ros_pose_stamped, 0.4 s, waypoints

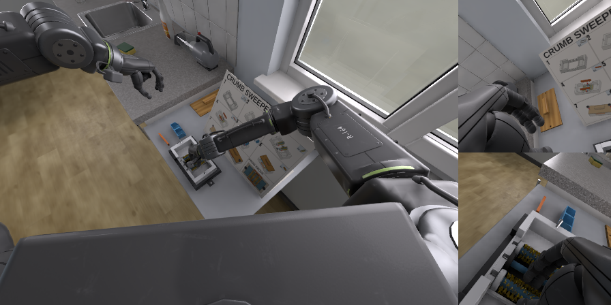R 408 109 40, -22 13 -97, 84 52 -12, 19, tips 13 22 104, 20 53 105, 5 54 105, -9 36 47, -19 35 42. L 501 177 334, 1 0 -100, -80 60 -1, 24, tips 13 -21 104, 20 -57 105, 5 -58 105, -8 -34 55, -18 -32 50. Base. Head -5 62. Camera 119 -4 651, 47 -4 -88, -9 -100 0
right_pose: {position: {x: 0.4076, y: 0.1094, z: 0.0398}, orientation: {x: -0.488, y: -0.863, z: -0.001, w: 0.130}}
right_gripper: {position: 0.0190}
right_thumb: {thumb_x: 0.0126, thumb_y: 0.0220, thumb_z: 0.1044}
right_index: {index_x: 0.0200, index_y: 0.0530, index_z: 0.1055}
right_middle: {middle_x: 0.0054, middle_y: 0.0543, middle_z: 0.1047}
right_ring: {ring_x: -0.0089, ring_y: 0.0362, ring_z: 0.0468}
right_little: {little_x: -0.0186, little_y: 0.0353, little_z: 0.0424}
left_pose: {position: {x: 0.5009, y: 0.1765, z: 0.3337}, orientation: {x: -0.448, y: 0.894, z: -0.004, w: 0.003}}
left_gripper: {position: 0.0240}
left_thumb: {thumb_x: 0.0127, thumb_y: -0.0210, thumb_z: 0.1041}
left_index: {index_x: 0.0202, index_y: -0.0575, index_z: 0.1052}
left_middle: {middle_x: 0.0054, middle_y: -0.0577, middle_z: 0.1051}
left_ring: {ring_x: -0.0083, ring_y: -0.0341, ring_z: 0.0550}
left_little: {little_x: -0.0183, little_y: -0.0324, little_z: 0.0496}
base: {forward: 0.0000, left: 0.0000, turn_left: 0.000}
head: {pan: -0.087, tilt: 1.080}

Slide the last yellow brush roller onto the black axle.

right_pose: {position: {x: 0.4075, y: 0.1095, z: 0.0398}, orientation: {x: -0.488, y: -0.863, z: -0.001, w: 0.130}}
right_gripper: {position: 0.0233}
right_thumb: {thumb_x: 0.0127, thumb_y: 0.0206, thumb_z: 0.1044}
right_index: {index_x: 0.0200, index_y: 0.0560, index_z: 0.1055}
right_middle: {middle_x: 0.0055, middle_y: 0.0582, middle_z: 0.1052}
right_ring: {ring_x: -0.0091, ring_y: 0.0364, ring_z: 0.0466}
right_little: {little_x: -0.0182, little_y: 0.0353, little_z: 0.0424}
left_pose: {position: {x: 0.4412, y: 0.3199, z: 0.2563}, orientation: {x: -0.514, y: 0.858, z: -0.004, w: 0.003}}
left_thumb: {thumb_x: 0.0129, thumb_y: -0.0209, thumb_z: 0.1041}
left_ring: {ring_x: -0.0083, ring_y: -0.0344, ring_z: 0.0551}
left_little: {little_x: -0.0181, little_y: -0.0324, little_z: 0.0496}
